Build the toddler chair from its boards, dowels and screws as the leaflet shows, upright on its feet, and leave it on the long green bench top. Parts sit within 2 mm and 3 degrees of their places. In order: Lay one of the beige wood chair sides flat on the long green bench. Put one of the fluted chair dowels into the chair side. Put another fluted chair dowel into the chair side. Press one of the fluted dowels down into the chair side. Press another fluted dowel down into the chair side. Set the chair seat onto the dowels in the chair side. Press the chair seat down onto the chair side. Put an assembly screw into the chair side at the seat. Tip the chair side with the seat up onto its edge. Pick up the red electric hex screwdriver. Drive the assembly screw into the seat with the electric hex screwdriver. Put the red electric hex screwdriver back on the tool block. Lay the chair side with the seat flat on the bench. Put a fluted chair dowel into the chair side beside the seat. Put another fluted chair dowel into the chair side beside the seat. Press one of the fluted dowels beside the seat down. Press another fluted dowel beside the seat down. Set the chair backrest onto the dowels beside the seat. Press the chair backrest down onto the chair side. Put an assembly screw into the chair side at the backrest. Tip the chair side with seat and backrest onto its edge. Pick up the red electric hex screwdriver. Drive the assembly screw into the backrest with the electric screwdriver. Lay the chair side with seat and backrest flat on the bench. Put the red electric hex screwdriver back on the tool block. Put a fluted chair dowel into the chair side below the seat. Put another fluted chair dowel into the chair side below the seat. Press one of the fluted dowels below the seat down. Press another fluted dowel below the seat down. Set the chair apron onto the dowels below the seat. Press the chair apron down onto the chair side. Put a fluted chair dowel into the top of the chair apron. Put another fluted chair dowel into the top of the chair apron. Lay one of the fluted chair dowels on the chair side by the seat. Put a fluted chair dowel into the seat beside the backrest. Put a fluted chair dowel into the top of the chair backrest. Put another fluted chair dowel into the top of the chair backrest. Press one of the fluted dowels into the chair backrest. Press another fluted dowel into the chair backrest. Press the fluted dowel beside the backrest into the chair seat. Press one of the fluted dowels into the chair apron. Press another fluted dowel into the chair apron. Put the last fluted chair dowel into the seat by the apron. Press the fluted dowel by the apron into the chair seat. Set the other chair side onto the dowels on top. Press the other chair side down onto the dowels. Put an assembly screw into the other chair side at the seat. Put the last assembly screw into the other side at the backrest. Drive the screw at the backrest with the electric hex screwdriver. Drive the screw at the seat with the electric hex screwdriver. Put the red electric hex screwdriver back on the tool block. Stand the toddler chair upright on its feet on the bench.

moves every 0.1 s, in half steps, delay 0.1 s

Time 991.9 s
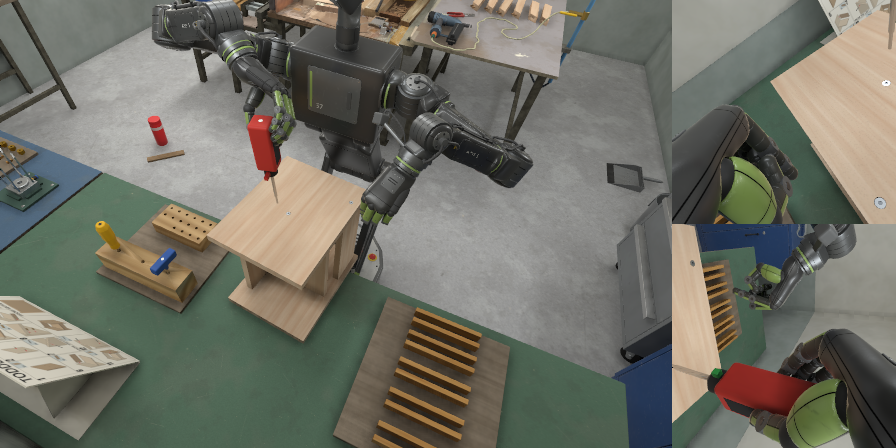C551 R471616394487571431598501483035t528522624i520572626m503571626r487569621l471568609e408606482 L526659385483598513560500580000t521456580i518452625m507456574r490460567l478461559e613648419

R452496496501538503500
R454496497502538501500
R454494497500536500500
R451496498499536502500
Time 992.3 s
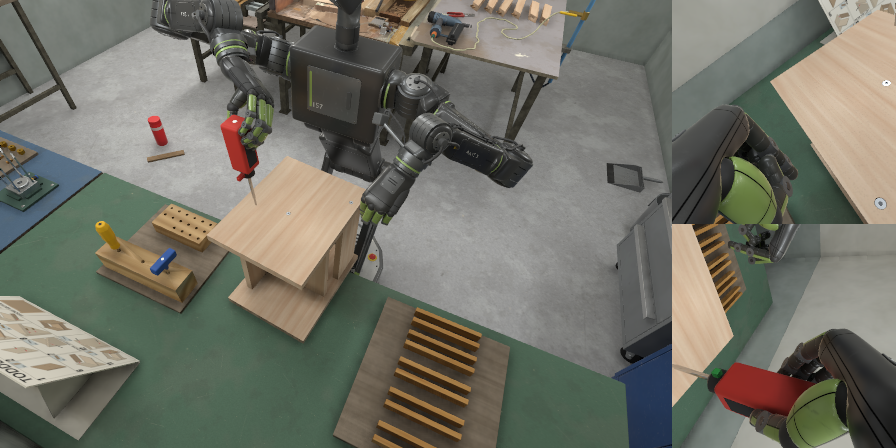C551 R460616392468572438590502456035t528522624i520572626m503571626r487569621l471568609e408601486 L526659385483598513560500580000t521456580i518452625m507456574r490460567l478461559e613648420

R449496497501536503500e513476512
R450498495501536503500
R452500496499538502500
R450504495500538500500
